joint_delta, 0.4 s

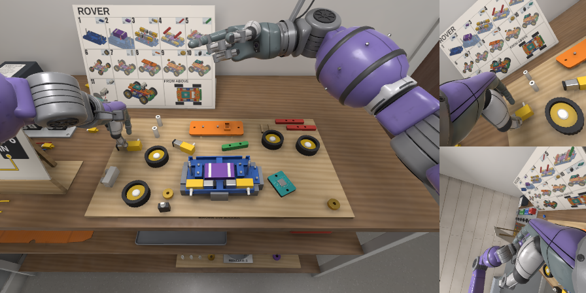R joints 98 25 -55 63 144 -76 36, 543 14 1103, -72 67 20, 58 73 -35, 52, tips 15 1 124, 15 92 125, 7 44 75, -10 41 66. L joints 131 60 -120 114 48 -54 76, 541 246 862, 0 1 -100, -100 -6 0, 16, tips 15 -25 124, 15 -69 125, 7 -43 74, -10 -40 66. Torso joints 380. Base. Head 0 50. Camera 179 0 1255, 64 0 -77, 0 -100 0

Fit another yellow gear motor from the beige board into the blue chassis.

R500500500500500500499499t500500500i500499500m500500500r500500499 L472494500489471509522497t500496500i500503500m500500500r500500500 B500500500
